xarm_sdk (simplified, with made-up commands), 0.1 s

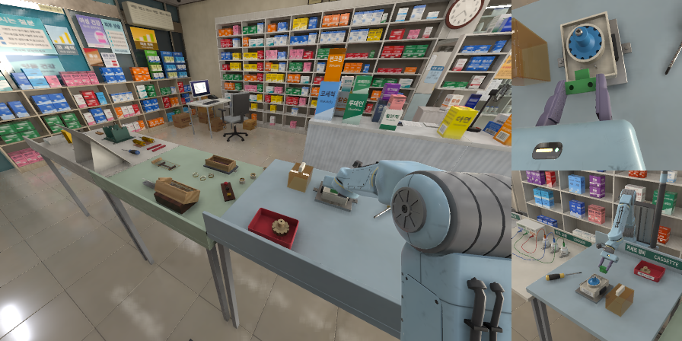R 685 167 116, 77 -1 -64, -2 -100 0, 43. Base. Camera 19 226 552, 75 39 -53, 46 -89 0
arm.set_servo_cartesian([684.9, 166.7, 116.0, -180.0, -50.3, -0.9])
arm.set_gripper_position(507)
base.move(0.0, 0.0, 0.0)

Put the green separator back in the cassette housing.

arm.set_servo_cartesian([714.4, 164.1, 123.9, -179.6, -50.7, -1.2])
arm.set_gripper_position(393)
